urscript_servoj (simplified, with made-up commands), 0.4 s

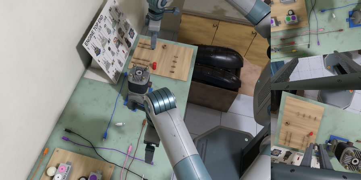R joints 109 30 -96 91 -74 93 -127, 634 -146 1051, 0 0 -100, -14 99 0, 19. L joints 116 63 -92 111 -71 105 -129, 505 375 1100, 0 0 -100, 1 -100 0, 128. Torso joints 650. Base. Camera 466 737 1924, 16 -55 -82, -96 -29 0
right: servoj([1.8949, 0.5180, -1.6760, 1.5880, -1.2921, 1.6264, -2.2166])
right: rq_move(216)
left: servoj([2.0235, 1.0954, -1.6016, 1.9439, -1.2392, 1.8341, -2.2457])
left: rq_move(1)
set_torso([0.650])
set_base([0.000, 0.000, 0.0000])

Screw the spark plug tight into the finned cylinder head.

right: servoj([1.8777, 0.2286, -1.5921, 1.3405, -1.2916, 1.6875, -2.7702])
right: rq_move(255)
left: servoj([2.0234, 1.0962, -1.6013, 1.9444, -1.2386, 1.8335, -2.2458])
set_base([0.000, 0.000, 0.0002])
